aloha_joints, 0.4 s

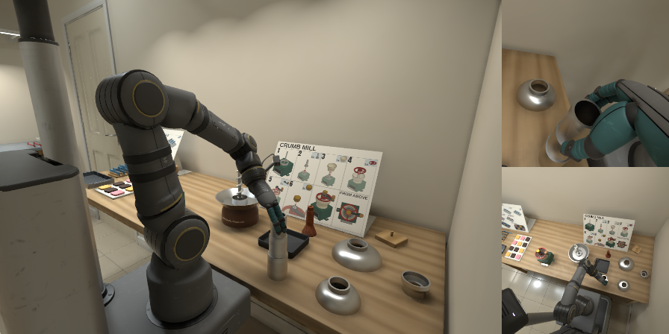R joints 10 -18 14 137 -33 81 154, 277 -102 1005, 23 -22 -95, -70 -72 0, 46, tips 13 10 105, 20 69 105, 6 70 105. Torso joints 522. Base. Camera -211 -391 1301, 77 58 -26, 60 -80 -1
[0.180, -0.318, 0.245, 2.391, -0.573, 1.414, 2.688, 0.58, 0.013, 0.010, 0.105, 0.020, 0.069, 0.105, 0.006, 0.070, 0.105, 0.522, 0.000, 0.000, 0.000]

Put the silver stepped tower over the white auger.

[0.183, -0.298, 0.247, 2.406, -0.580, 1.385, 2.709, 0.61, 0.013, 0.009, 0.105, 0.020, 0.068, 0.105, 0.006, 0.068, 0.105, 0.522, 0.000, 0.000, 0.000]
